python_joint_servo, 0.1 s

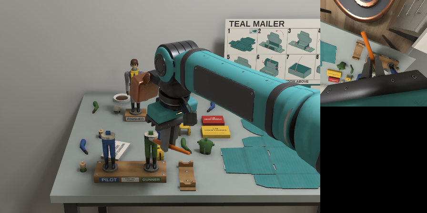R joints 12 -30 125 2 77 -7, 380 -60 150, 14 0 -99, 8 100 1, 10. Base. Camera -282 534 718, 67 -58 -46, -65 -76 0
arm.servo_j([0.203, -0.519, 2.186, 0.028, 1.338, -0.127])
arm.gripper.move(0.010)
base.move(0.000, 0.000, 0.000)

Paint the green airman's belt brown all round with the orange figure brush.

arm.servo_j([0.353, -0.496, 2.172, 0.084, 1.360, -0.653])
arm.gripper.move(0.000)
